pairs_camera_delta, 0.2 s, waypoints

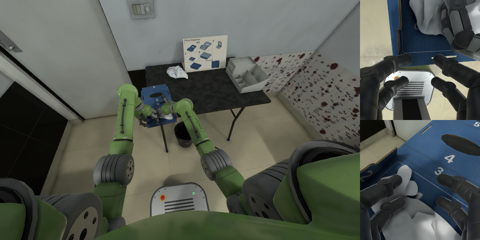R -137 -80 820, -64 -5 76, 59 -67 45, 46, tips 18 -31 146, 18 31 146, -18 31 146, -18 -30 146. L -174 8 738, 21 49 84, 94 -32 -4, 28, tips 18 25 147, 18 -19 147, -18 -24 147, -18 25 147. Base. Head -7 56. Camera 1417, 0 -56 -83

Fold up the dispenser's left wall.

R: position x=-1 y=+1 z=-3 rotation rx=-0.3 ry=+0.8 rz=-0.7 thumb thumb_x=+0 thumb_y=+0 thumb_z=+0 index index_x=+0 index_y=+0 index_z=+0 middle middle_x=+0 middle_y=+0 middle_z=+0 ring ring_x=+0 ring_y=-16 ring_z=+2 | L: position x=-11 y=-16 z=-28 rotation rx=-0.1 ry=+0.0 rz=+0.0 grip=-9 thumb thumb_x=+0 thumb_y=-5 thumb_z=+0 index index_x=+0 index_y=+5 index_z=+0 middle middle_x=+0 middle_y=+6 middle_z=+0 ring ring_x=+0 ring_y=-6 ring_z=+0 | base forward=+0 left=+0 turn_left=+0.0 | head pan=+0.2 tilt=+0.0
